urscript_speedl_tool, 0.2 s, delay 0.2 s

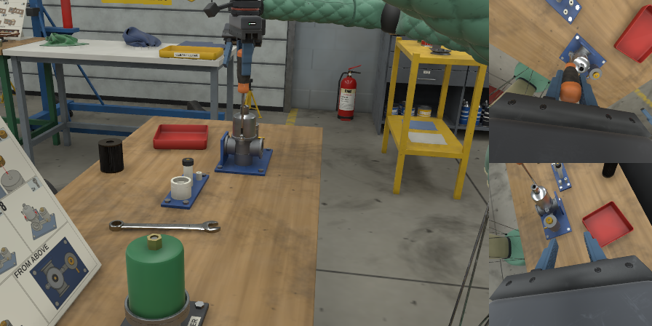R -18 241 1414, -19 75 -63, -96 0 29, 50. L 3 208 1148, 0 100 0, -28 0 96, 29. Camera 467, 1 36 93, 100 -2 0

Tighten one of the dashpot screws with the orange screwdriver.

speedl(in_tool([0.000, 0.000, 0.000, 0.00, 0.00, 0.00]), a=5) # right
rq_move(139) # right
speedl(in_tool([0.002, -0.002, -0.001, 0.01, 0.00, -0.13]), a=5) # left
rq_move(255) # left
